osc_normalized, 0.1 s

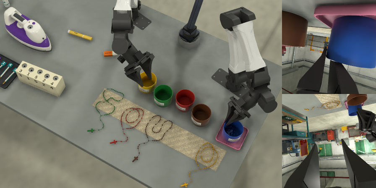R 400 88 1091, 4 84 -55, -100 0 -6, 45. L 254 400 922, 83 -25 -49, 28 96 0, 10. Camera 1095 732 2630, -36 -35 -87, -66 75 -2

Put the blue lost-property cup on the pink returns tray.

[0.000, 0.000, 0.000, 0.000, 0.000, 0.000, -0.21, 0.000, 0.000, 0.000, 0.000, 0.000, 0.000, 0.31]
